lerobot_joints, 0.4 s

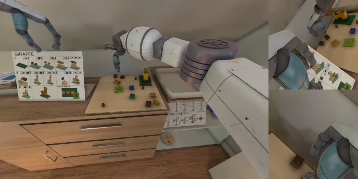R joints 134 -5 -93 52 81 -59 31, 925 296 951, -1 1 -100, 86 51 0, 45, tips 21 25 153, 30 91 155, 6 91 155. L joints 111 79 -33 103 98 -96 1, 618 500 1165, -2 0 -100, -91 42 1, 46, tips 22 -25 153, 29 -91 154, 5 -91 154. Torso joints 285. Base. Camera 262 17 1249, 79 16 -59, 20 -98 0
{"right_j1.pos": 133.6, "right_j2.pos": -4.9, "right_j3.pos": -93.0, "right_j4.pos": 51.9, "right_j5.pos": 81.3, "right_j6.pos": -58.7, "right_j7.pos": 30.7, "right_grip.pos": 38, "right_thumb_x.pos": 21.5, "right_thumb_y.pos": 25.1, "right_thumb_z.pos": 153.1, "right_index_x.pos": 30.0, "right_index_y.pos": 90.9, "right_index_z.pos": 154.5, "right_middle_x.pos": 5.8, "right_middle_y.pos": 90.6, "right_middle_z.pos": 154.5, "left_j1.pos": 110.6, "left_j2.pos": 78.5, "left_j3.pos": -32.8, "left_j4.pos": 102.7, "left_j5.pos": 97.6, "left_j6.pos": -95.6, "left_j7.pos": 0.7, "left_grip.pos": 38, "left_thumb_x.pos": 21.5, "left_thumb_y.pos": -24.8, "left_thumb_z.pos": 152.9, "left_index_x.pos": 29.3, "left_index_y.pos": -90.9, "left_index_z.pos": 154.2, "left_middle_x.pos": 5.3, "left_middle_y.pos": -90.7, "left_middle_z.pos": 154.3, "t1.pos": 285.1, "forward.pos": 0.0, "left.pos": 0.0, "turn_left.pos": 0.0}

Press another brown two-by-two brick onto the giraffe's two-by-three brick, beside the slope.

{"right_j1.pos": 131.6, "right_j2.pos": -8.6, "right_j3.pos": -93.5, "right_j4.pos": 49.9, "right_j5.pos": 73.4, "right_j6.pos": -61.0, "right_j7.pos": 42.4, "right_grip.pos": 38, "right_thumb_x.pos": 21.5, "right_thumb_y.pos": 25.2, "right_thumb_z.pos": 153.1, "right_index_x.pos": 30.0, "right_index_y.pos": 91.4, "right_index_z.pos": 154.4, "right_middle_x.pos": 5.8, "right_middle_y.pos": 90.8, "right_middle_z.pos": 155.3, "left_j1.pos": 110.7, "left_j2.pos": 78.5, "left_j3.pos": -32.8, "left_j4.pos": 102.8, "left_j5.pos": 97.6, "left_j6.pos": -95.6, "left_j7.pos": 0.8, "left_grip.pos": 38, "left_thumb_x.pos": 21.5, "left_thumb_y.pos": -24.9, "left_thumb_z.pos": 152.9, "left_index_x.pos": 29.2, "left_index_y.pos": -91.3, "left_index_z.pos": 154.2, "left_middle_x.pos": 5.3, "left_middle_y.pos": -90.7, "left_middle_z.pos": 154.3, "t1.pos": 285.1, "forward.pos": 0.1, "left.pos": 0.1, "turn_left.pos": 0.0}
